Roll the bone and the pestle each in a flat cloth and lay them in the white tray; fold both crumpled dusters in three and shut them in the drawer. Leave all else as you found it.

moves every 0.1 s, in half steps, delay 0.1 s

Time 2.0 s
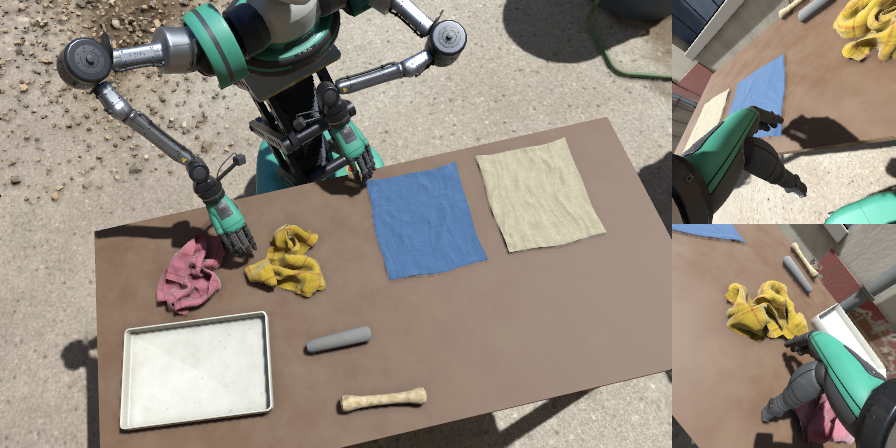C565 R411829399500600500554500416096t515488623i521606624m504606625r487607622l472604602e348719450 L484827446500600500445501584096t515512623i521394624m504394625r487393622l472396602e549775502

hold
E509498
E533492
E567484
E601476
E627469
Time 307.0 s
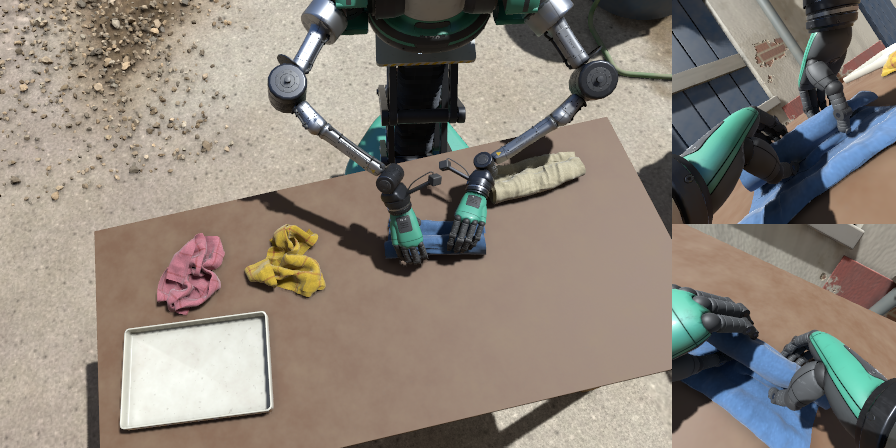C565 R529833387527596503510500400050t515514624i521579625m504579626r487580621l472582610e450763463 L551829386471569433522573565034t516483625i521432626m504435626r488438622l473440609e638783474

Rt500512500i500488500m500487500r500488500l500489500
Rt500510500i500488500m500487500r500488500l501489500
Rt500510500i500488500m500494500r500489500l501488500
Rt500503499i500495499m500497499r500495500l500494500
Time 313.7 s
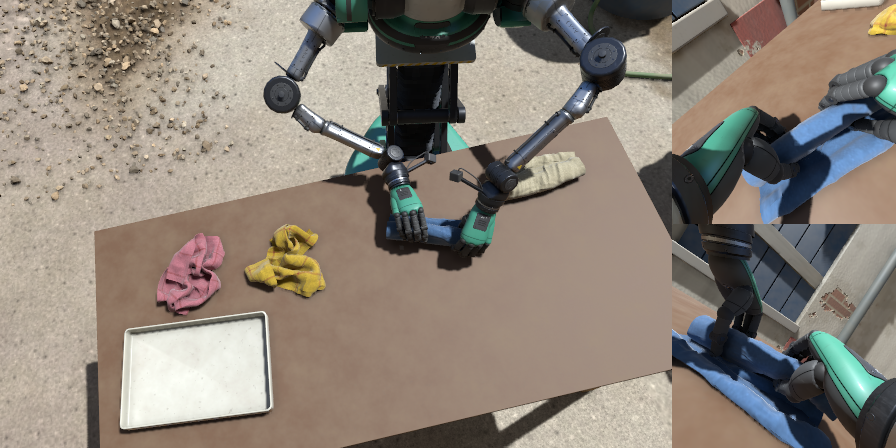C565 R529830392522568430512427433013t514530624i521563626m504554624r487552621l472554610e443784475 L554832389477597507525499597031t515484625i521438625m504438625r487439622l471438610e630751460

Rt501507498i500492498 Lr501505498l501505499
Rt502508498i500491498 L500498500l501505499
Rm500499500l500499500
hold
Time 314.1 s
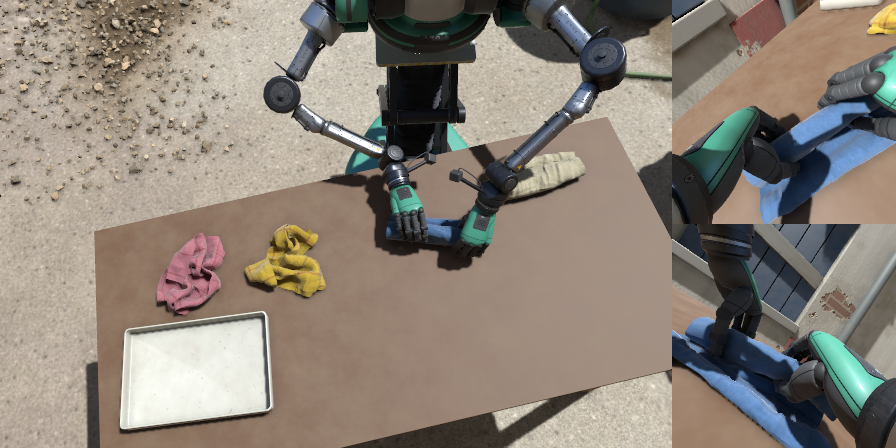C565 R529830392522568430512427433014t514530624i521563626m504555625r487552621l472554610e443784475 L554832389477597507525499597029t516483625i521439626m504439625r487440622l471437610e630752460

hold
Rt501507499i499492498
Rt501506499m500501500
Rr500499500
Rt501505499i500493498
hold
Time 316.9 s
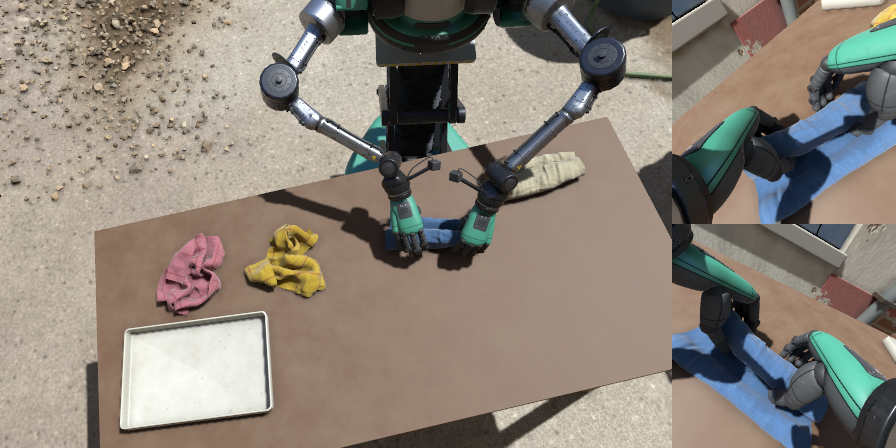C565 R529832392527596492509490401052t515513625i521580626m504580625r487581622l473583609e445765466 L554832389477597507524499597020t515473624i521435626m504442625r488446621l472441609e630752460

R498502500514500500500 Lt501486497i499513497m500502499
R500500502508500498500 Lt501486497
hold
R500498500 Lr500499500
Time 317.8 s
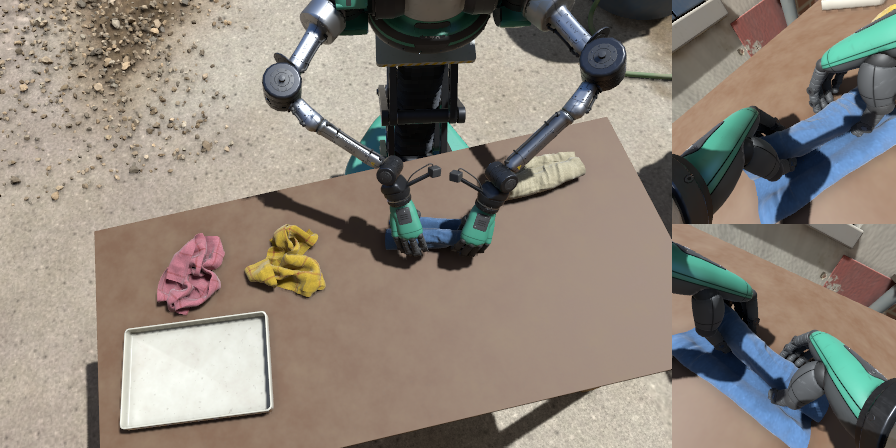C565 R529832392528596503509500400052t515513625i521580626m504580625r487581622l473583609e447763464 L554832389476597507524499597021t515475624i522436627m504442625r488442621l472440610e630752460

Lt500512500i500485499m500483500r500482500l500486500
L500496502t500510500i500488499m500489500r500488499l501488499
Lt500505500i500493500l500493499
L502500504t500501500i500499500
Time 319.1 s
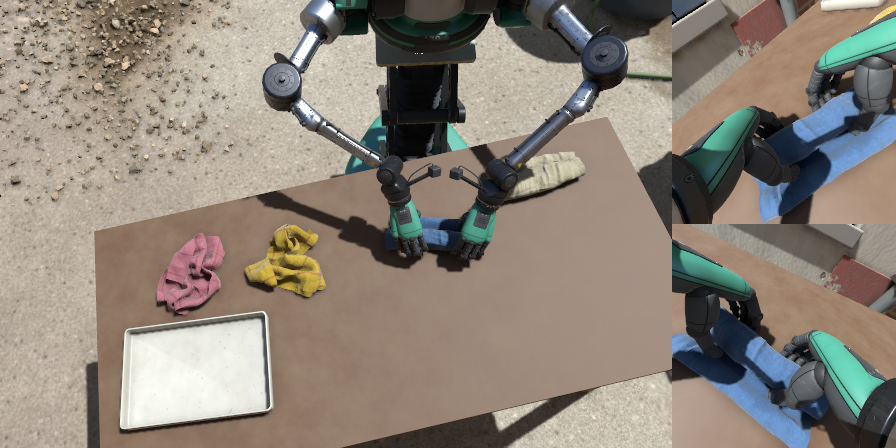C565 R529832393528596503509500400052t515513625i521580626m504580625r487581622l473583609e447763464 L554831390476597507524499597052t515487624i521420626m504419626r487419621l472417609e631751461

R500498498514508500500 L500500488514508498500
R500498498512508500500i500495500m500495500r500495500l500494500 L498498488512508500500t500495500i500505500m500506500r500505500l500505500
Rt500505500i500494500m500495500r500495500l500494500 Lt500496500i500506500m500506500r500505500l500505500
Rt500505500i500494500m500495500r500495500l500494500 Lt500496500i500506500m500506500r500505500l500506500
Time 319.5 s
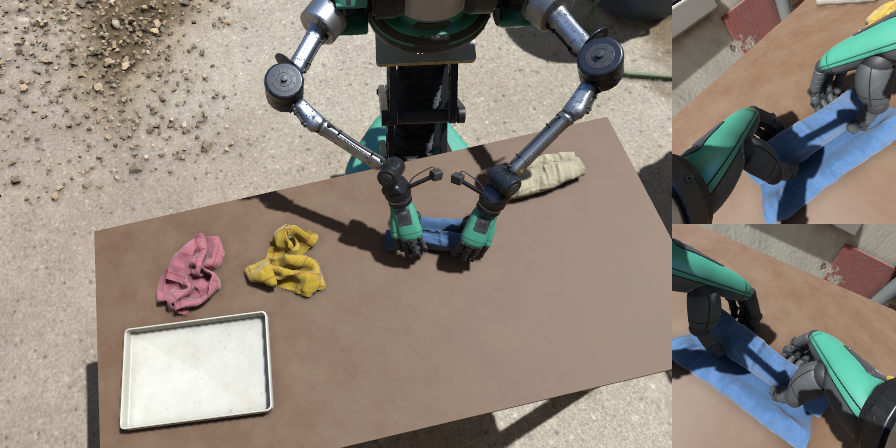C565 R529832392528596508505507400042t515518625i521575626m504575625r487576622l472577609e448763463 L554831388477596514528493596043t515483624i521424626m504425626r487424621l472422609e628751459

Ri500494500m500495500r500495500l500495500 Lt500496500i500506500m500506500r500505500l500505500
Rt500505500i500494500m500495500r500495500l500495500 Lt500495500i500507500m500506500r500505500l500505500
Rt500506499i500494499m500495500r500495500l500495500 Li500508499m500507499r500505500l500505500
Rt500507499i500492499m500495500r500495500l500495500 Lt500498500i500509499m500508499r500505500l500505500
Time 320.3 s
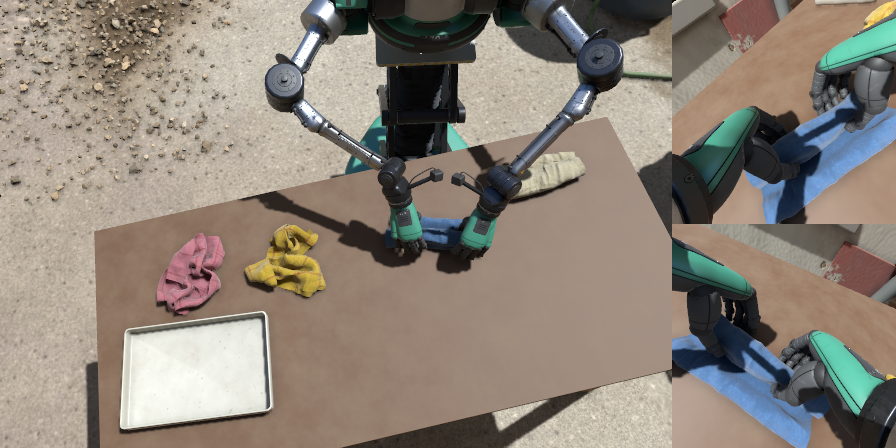C565 R529832392528596508505507400029t514521625i522569626m504563625r487563622l472563609e448763463 L554831388477596514528492596037t515485625i521432626m503433627r487436622l472435609e628751459

Rt500502500i499499500m500495500r500495500l500495500 Lt501473494i499514496m500507497
Rm500494500r500495500l500495500 Lr501504499
Rm500493499r500495500l501495500 Ll500501500
Rm500492499r500495500l501495500 Li500514496
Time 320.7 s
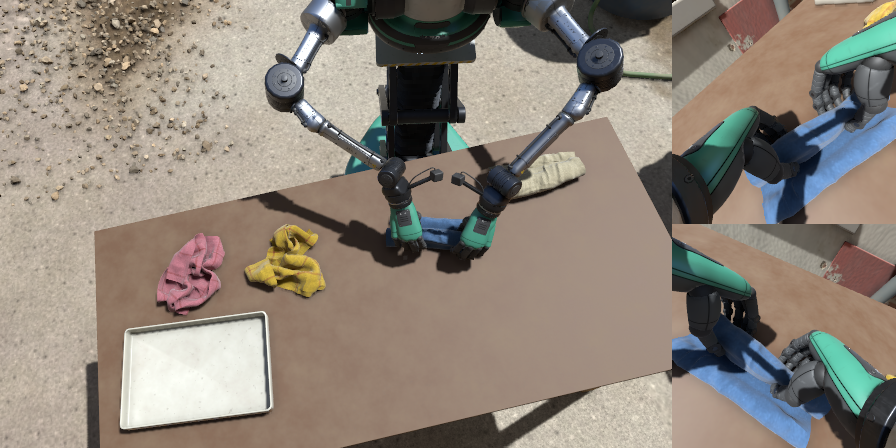C565 R529832392528596508505507400028t515521625i521568626m504560627r487557622l472557609e448763463 L554831388477596514528492596036t515483625i521431626m504433626r487436622l472437609e628751459

Rt501507499i500497499m500496498r500501500l500501500
R500500502494500500500t501515498i500493499m500494497r500501500l500504500 L502500502494498500500
R502500504488500500500t502522495i500490498m501493496l500504500 L502500504488498500500e508490504
R502500510478500502500t502522495e488504508 L502500508478500502500
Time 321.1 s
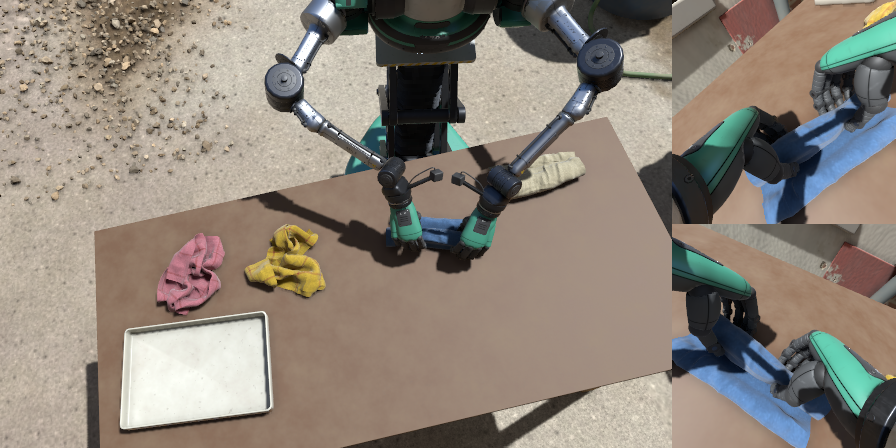C565 R529832392528596507505506400026t515521625i521567625m503558627r487555622l472555609e448763464 L554831388477596513528494596036t515483625i521432626m504433626r487436622l472438609e629751460

R502500512470500504500t502524493i500487496m501491496r500499500l500499500e484508512 L500500512470502504500
R502500514464500504500t502525493i500486496 L500500516464502506500
R504500514462500504500m500491496 L498502516462500506500
R504500514460500504500 L498502516462500506500
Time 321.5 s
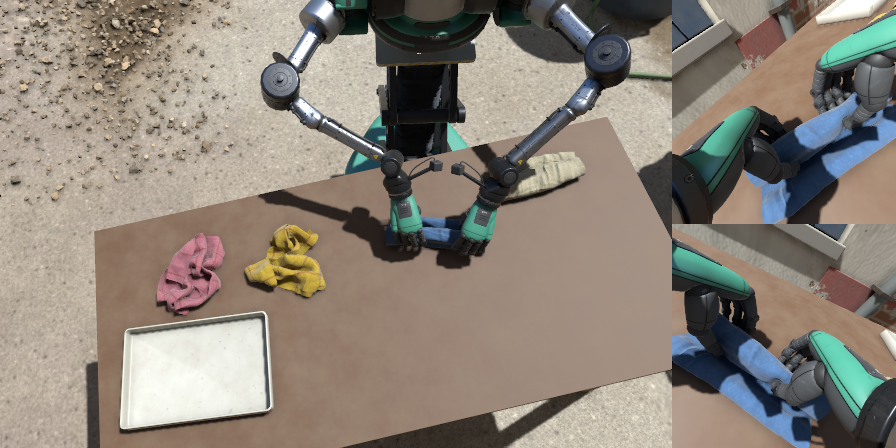C565 R529832394525596489505487401023t515524624i521568626m504557626r487555622l472556609e445765466 L554831389476597495528512595036t516483625i521431626m504433626r487436622l472438609e634753463

R504500512460498504500r500499500 L498500516460500506500e534570536
R504498512460498502500m501494498 L498500514460500506500
R504498512460498502500l500499500 L498500514462500504500r500504499
R506498512464500502500i499484496r500499500e500530510 L498500512466502504500
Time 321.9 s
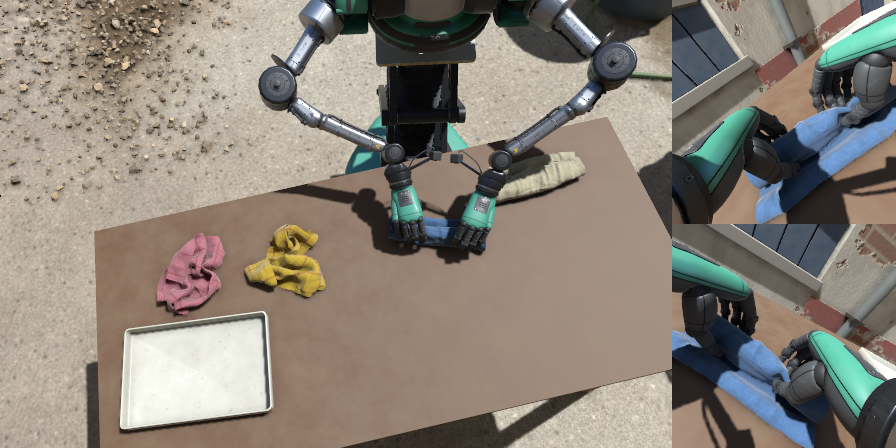C565 R529832395522590464506461408017t514528624i521569626m504550624r487554622l472556609e442772470 L554831391472591469527539588036t516483625i521431626m504434626r487437622l472438609e642766470

R504498510470500502500m500498499l500499500 L498498510470502504500
R506496508476500502500 L498500508478500504500
R504498506482498502500i499483496r500499500l500499500 L496502506484500502500r501504499
Rt504520495 L496502504490500502500
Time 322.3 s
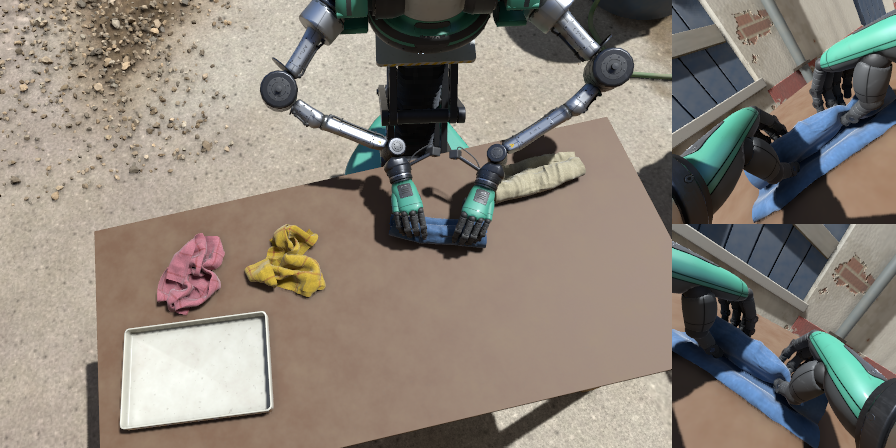C565 R529831397521581445507443418014t513529623i521570626m504548623r487553622l472555609e442777472 L555830392470582451526556578035t516483625i521431626m504434626r487437622l472438609e645776476

Rm500499500
Rt504517495r500499500l500499500
Rt505514496i500488497m500497500r500498500l500498500
Rt504513496i500491497m500495499r500497500l500497500
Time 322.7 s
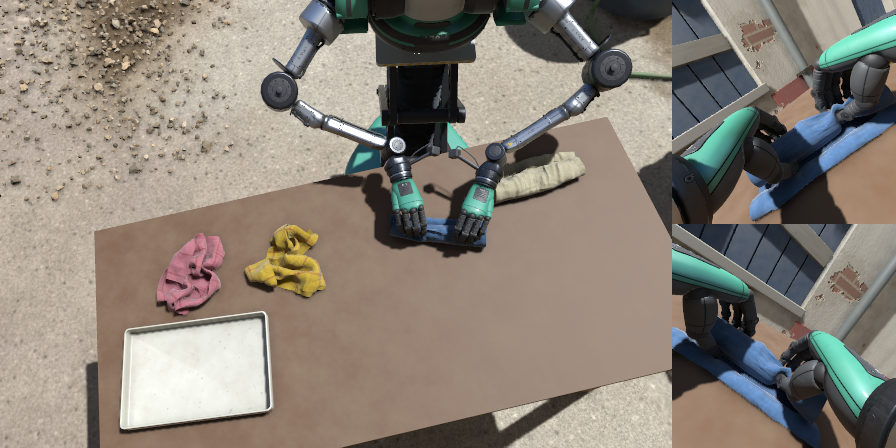C565 R529831397521579442508440421002t513537622i520560625m504549624r487552622l472554609e442778472 L555830393470579447526560576035t515483625i521432626m504434626r487436623l472438609e645778477

Rr500498500l500498500 L498502498
R502500500502500500500t503504498i500499499m500503500r500506501l499505501 L498500498502500500500t501480496i500508498m500502499r500500499l500495501
R502498500504500500500t502488501i501512501m500517501r500517501l498516502 L498498500t500493499i500497500m500493500r500491499l499488501
R502496500508500500500t501476502i500516501m500529502r499528501l499524501 L498496500506500498500t500503500i500489500m500487500r500489499l500480500
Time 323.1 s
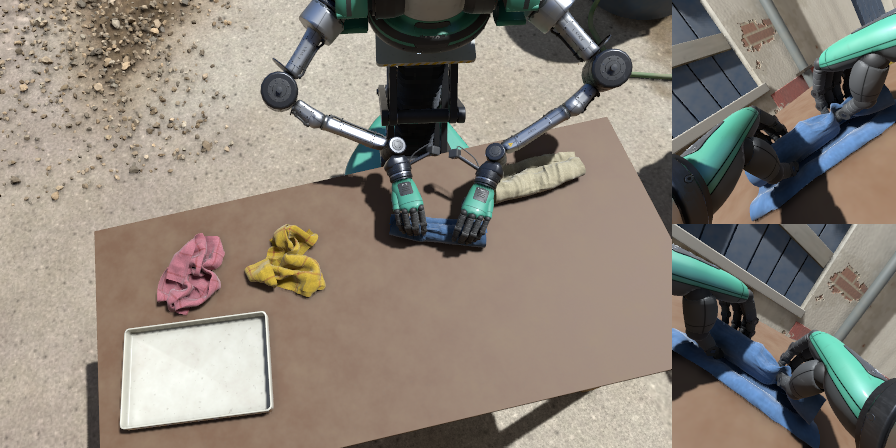C565 R529830397521579442508440421000t514539622i520558624m503549625r487551622l472553609e442778472 L555830393470580448526559576035t515483625i521431626m504433626r487436623l472437609e645777477

R500494500512500500500t501474503i500520502m501522501r501520499l501524499 L498492500510500498500t500506499i500488499m501486499r500484499l499484499
R498494498518500498500t500483501i500513500m501512499 L500492498518500498500t500508499i500490499r500489500l501490499
R498496496524500498500t500493500m500507499r501506499l502508499 L502496496526500498500t500504500i500496500m500497500e496456478
R498498494532502498500t500499500 L502498492532500496500
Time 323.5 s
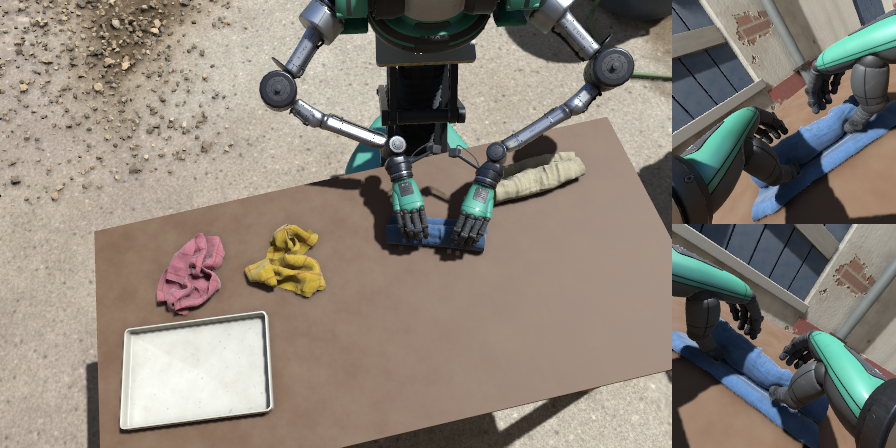C565 R530830397522583449508446416047t515514625i521578626m504575626r488576622l471580610e442776472 L554829393470584454526554580053t515487624i521419625m504419625r487420621l472417609e645774475

R498500492538500498500i500501500m500503500 L500500492536500494500i500501500
R498502492540500496500e506462484 L498502492540500494500
R498502492540500496500e508460482 L500502492540500494500
R500502492538500496500e512464482 L500502492540500496500
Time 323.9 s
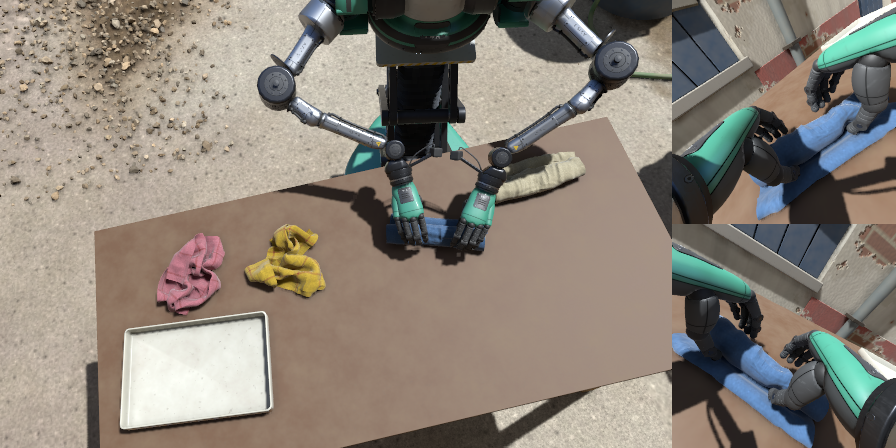C565 R529830396524592470506468406052t515513625i521580625m504580626r488580622l473583610e442770469 L554830392473593476528532591054t515488625i521419625m504419625r487418622l473416609e642763469

R500504492538500496500e514470482 L500504494538500496500
R498504492536500496500 L500502492536498496500
R498506494534500496500 L500504492532498496500
R500504496526500498500 L500502494526500496500
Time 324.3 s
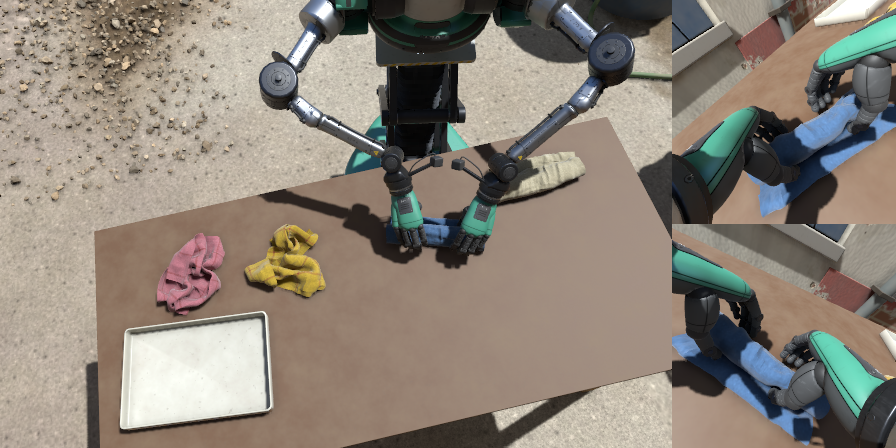C565 R529831396527596495505493400052t515513625i521580625m504580626r488580622l473583610e445764466 L554831392476597500528507596054t515488625i521419625m504419625r487418622l473416609e634750462

R500502498518502498500 L500502498520500498500
R500500500510500500500 Le488494494
R500500500504500500500 L498500502504500500500
hold
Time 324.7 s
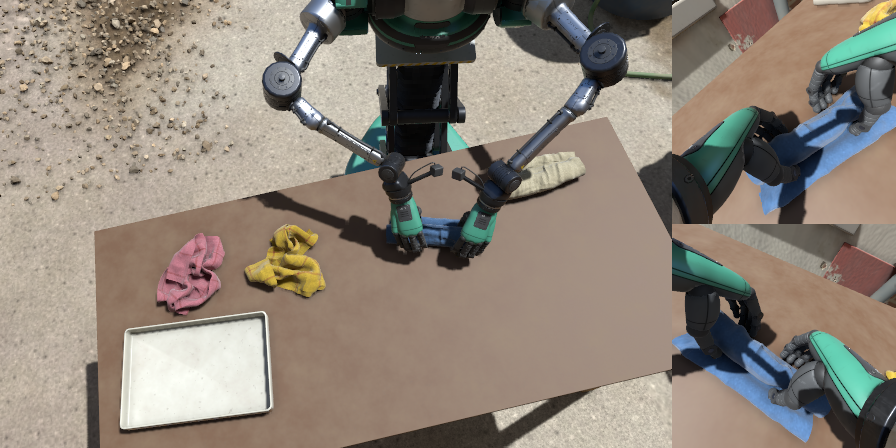C565 R529832395528596508505507400052t515513625i521580625m504580626r488580622l473583610e447762464 L554831391477596514528493596054t515488625i521419625m504419625r487418622l473416609e629748460

hold
hold
hold
hold
hold
hold
hold
hold
hold
hold
hold
hold
hold
hold
L500498500
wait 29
R502498502t500499500i500501500m500501500r500502500l500501500 L504498500t500501500i500498500m500498500r500499500l500499500
R506498502 L508498500
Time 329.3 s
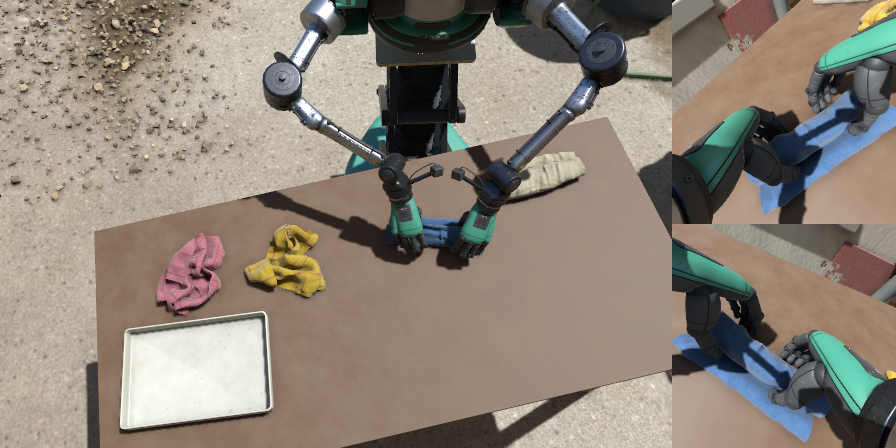C565 R529832395528596508505507400052t515513625i521580625m504580626r488580622l473583610e447762464 L554831391477596515528492596054t515488625i521419625m504419625r487418622l473416609e629747460

R514496500 L514496500m500499500
R520496498 L518496500
R526496498 L524496498
R528498500 L528498498
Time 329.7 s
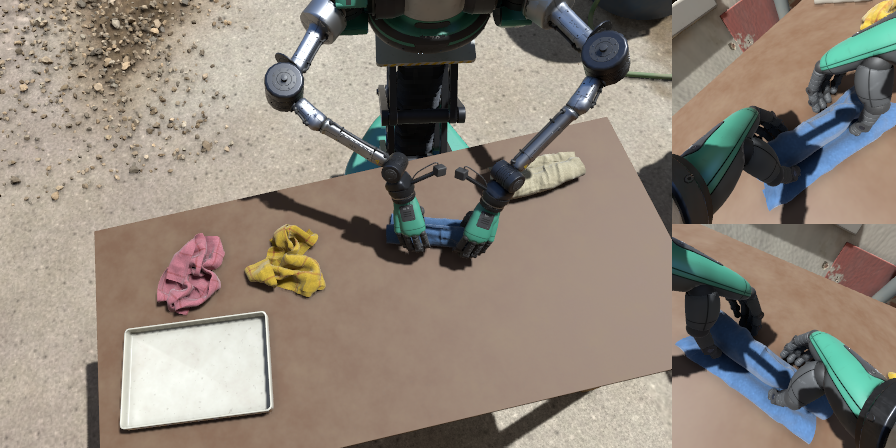C565 R532832395528596508505507400054t515513625i521581625m504581626r488582622l472584610e448762463 L556831391478596514528492596057t515489625i521417625m504417625r487417622l473415609e631747461

R526500500 L528502500
R524502500 L524502500
R516502498e514496492 L516502500
R510500500 L508500500
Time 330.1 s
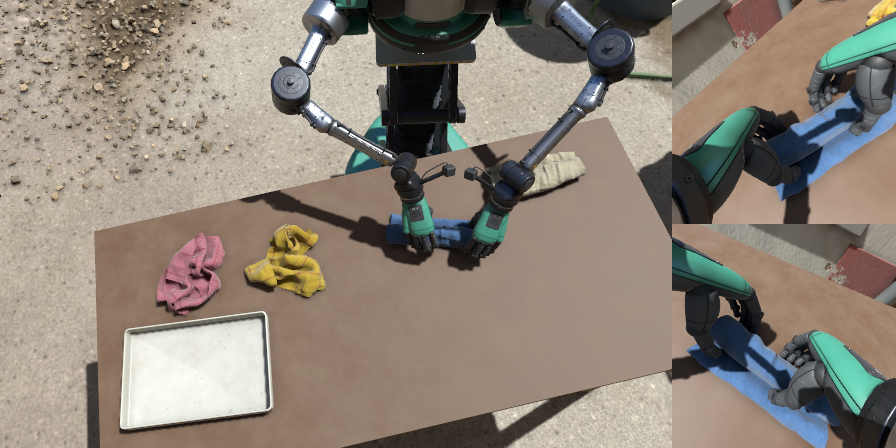C565 R537832395528596509505507400054t515513625i521581625m504581626r488582622l472584610e452763461 L562831391478596514528492596057t515489625i521417625m504417625r487417622l473415609e634748463

R504498500 L504500500
hold
hold
hold
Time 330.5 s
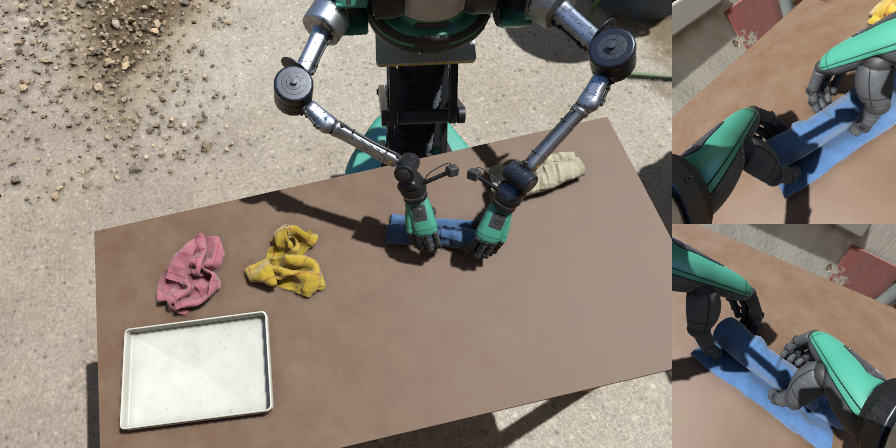C565 R538832395528596508505507400054t515513625i521581625m504581626r488582622l472584610e453762460 L563831391477596515528492596057t515489625i521417625m504417625r487417622l473415609e635748463

Rt500502500i500498500m500497500r500498500l500499500 Lt500498500i500502500m500502500r500502500l500502500
Rt500505500i500495500m500495500r500495500l500496500 L500500500t500495500i500505500m500505500r500505500l500505500
R500500500m500495500 Li500505500m500505500
Rt500505500i500495500m500494500r500495500l500497500 Lt500496500i500505500m500505500r500505500l499504500
Rt500504500i500496500m500494500r500495500l500497500 Lt500496500i500505500m500505500r500505500l499504500
Rt500504500i500496500m500494500r500495500l500497500 Lt500496500i500505500m500505500r500505500l500505500
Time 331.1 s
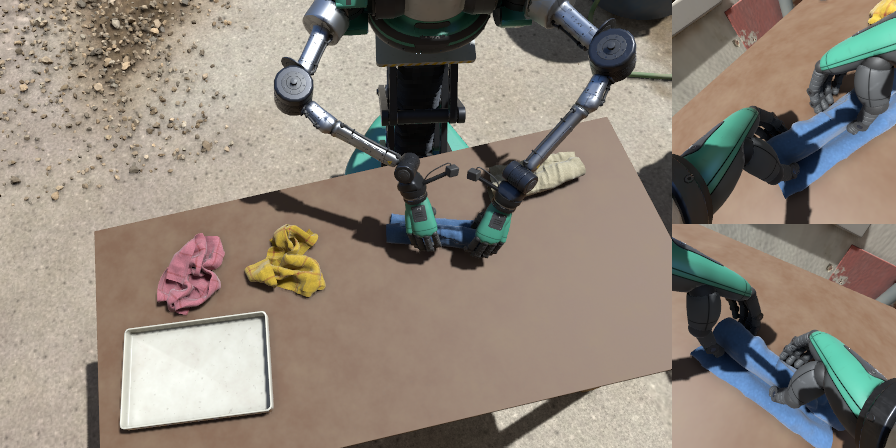C565 R538832395528596508505507400044t515517625i521576625m504575626r488577622l472580610e454762460 L563831391477596515528492596047t515484625i521422625m504423625r487422622l473420609e635748463

Rt500505500i500496501m500494500r500494500l500497500 Lt500496500i500505500m500505500r500505500l500505500
Rt500505500i500496501m500494500r500495500l500497500 Lt500495500i500505500m500505500r500505500l500505500
R500500500t500505500i500495500m500494500r500494500l500496500 Lt500495500i500505500m500505500r500505500l500505500
Rt500507499i500492499m500494499r500494500 Lt500494500i500506500m500506500r500505500l500505500
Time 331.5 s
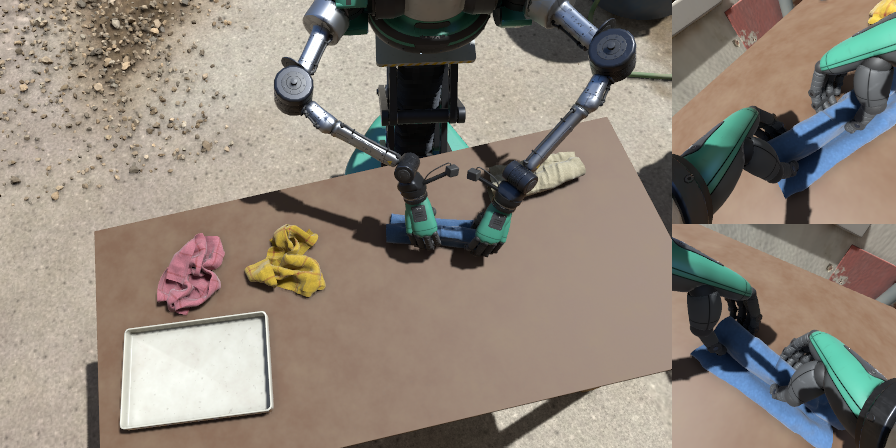C565 R538832395528596508505507400035t515520625i521572626m504568626r488570622l472576610e454762460 L563831391477596515528492596038t515481625i521427626m504429626r487429622l472426609e635748463

Rt500503499i500492499m500493499r500494500l500496500 Lt500498499m500506499r500505500l500505500
Rt500504499i500497499m500497499r500494500l500495500 Li500507499m500507499r500506500l500505500
R500500502t500512498i500494498m500496498l500490500 Li500508499m500507499r500506500l500505500
Rt500503499i500496499m500496499l500499500 Lt500497499m500507499r500506500l500505500
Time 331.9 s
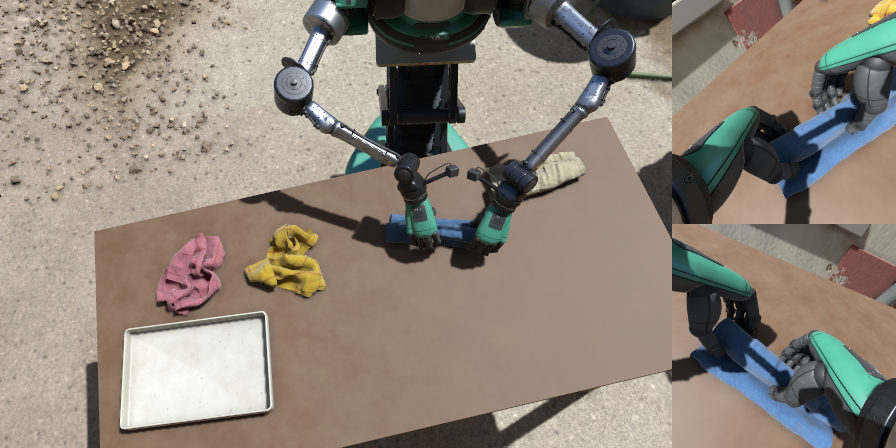C565 R538832395528596508505507400035t515517625i521569626m504566626r488563622l472571610e454762460 L563831391477596514528492596038t515484625i521430626m504432626r487434622l472433609e635748463

Ri500497500m500493499r500494500l500496500 Li500507499m500507499r500506499l500505500
Rt500510499m500497499r500500499l500497500 Lt499496500i500501499m500507499r500507499l500505500
Rt501519497i500494498m500496498 Lt499496500m500507499r500507499l500505500
Rt501527494i500490497m501494497l500497500 Lm501507499l500505500
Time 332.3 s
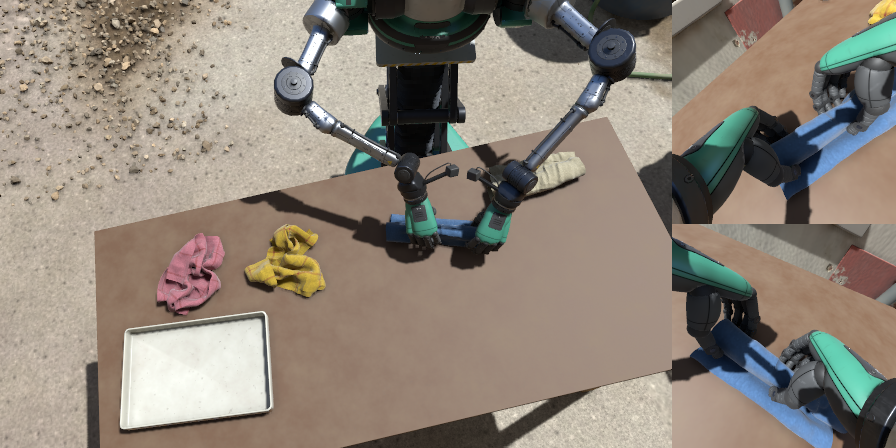C565 R538832395528596508505507400034t515516625i521567626m504564626r488559622l472565610e454762460 L563831391477596514528492596038t516488624i521434626m503437626r487440622l472439609e635748463

Ri500488497 Lm501508499r501507499l500505500
Rr500499500 Lt499490499i500501500m501503498r501500499l500498500
Ri499488497m500491497 Lt499481498i500505499m500505497
Lt500474496i499509498m500507496
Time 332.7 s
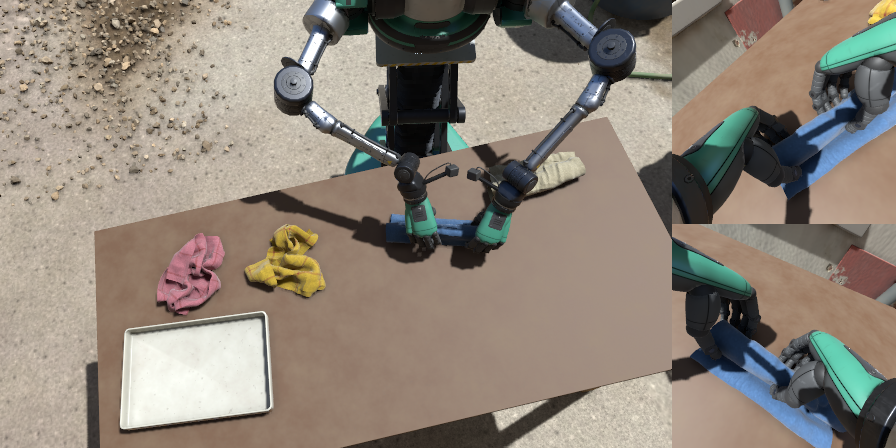C565 R538832395528596508505507400034t515519624i522569626m504567626r488561621l472562610e453762460 L563831391478596514528492596038t517490625i521433625m504439627r487443622l473444609e635748463

Lt500472495i499509497m500509496l500499500
L500500500r500502500
Ll500501500
hold
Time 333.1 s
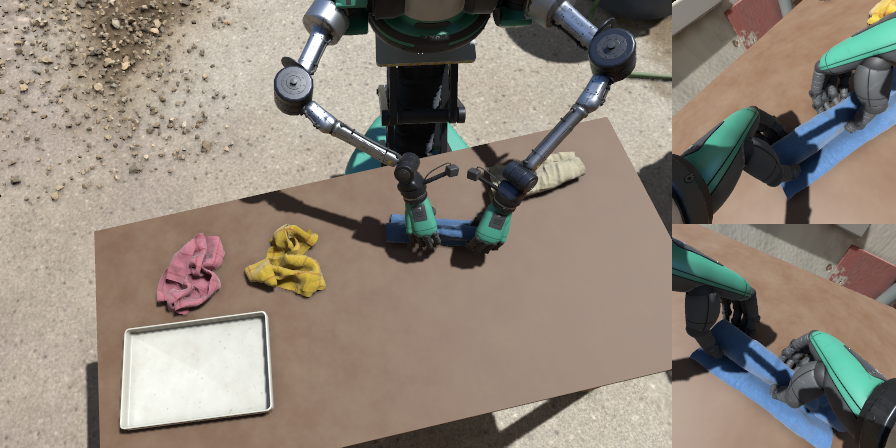C565 R538832395528596508505507400034t515519624i521569626m504567626r488561621l472562610e453762460 L563831391478596515528492596036t516487624i520434625m503438627r487441622l473440609e635748463

Li500510498
hold
Lm501510496
hold
Lm501511496r500503499
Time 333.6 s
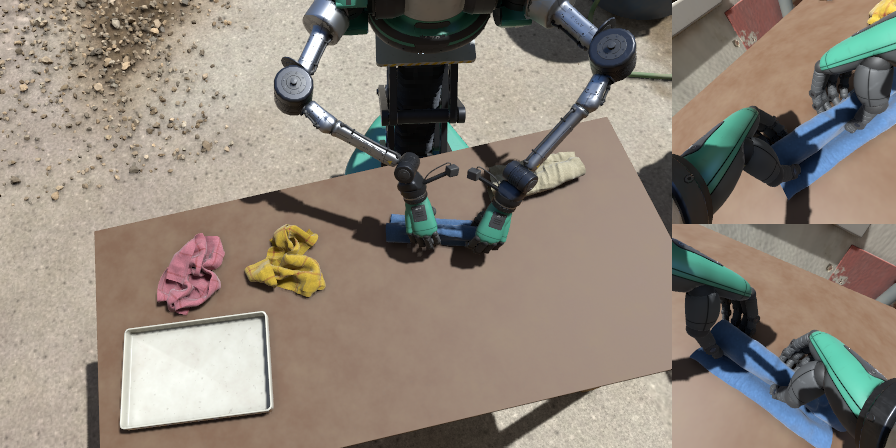C565 R538832395528596508505507400034t515519624i521569626m504567626r488561622l472562610e453762460 L563831391477596514528492596036t516487624i521434625m503438627r487441623l473441609e635748463

hold
hold
Lt500473495r501503499
Ll500501500
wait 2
R500502502494500500500 L500502502494500500500
R500500506486500502500 L500502504486500502500
R500500510476500504500 L502500510478500502500i500510497e528514518
R502500512468500504500 L502502514470500504500
